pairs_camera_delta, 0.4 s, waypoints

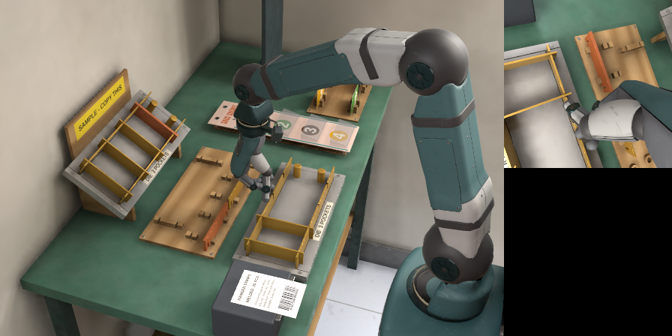R 38 34 1306, 59 57 57, -79 54 29, 0, tips 55 61 109, 21 48 121, 5 40 110. Camera 926, 0 -78 -63

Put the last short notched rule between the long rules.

position x=-47 y=-32 z=+41 rotation rx=+2.8 ry=-29.5 rz=-21.4 index index_x=+1 index_y=+1 index_z=+1 middle middle_x=+0 middle_y=+1 middle_z=+0
